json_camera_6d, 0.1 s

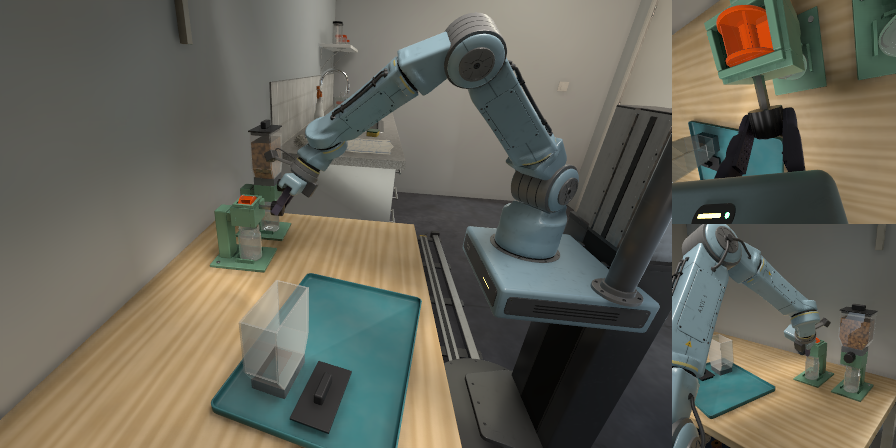R -130 -39 797, -56 80 19, 10 -16 98, 31. Camera 1291, 4 -90 -43
{"arm": {"position": [-0.130, -0.039, 0.797], "rotation": [-0.819, -0.573, -0.012, 0.099, -0.162, 0.982], "gripper": 0.031}}

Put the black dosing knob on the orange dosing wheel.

{"arm": {"position": [-0.150, -0.040, 0.798], "rotation": [-0.818, -0.575, -0.013, 0.098, -0.161, 0.982], "gripper": 0.000}}
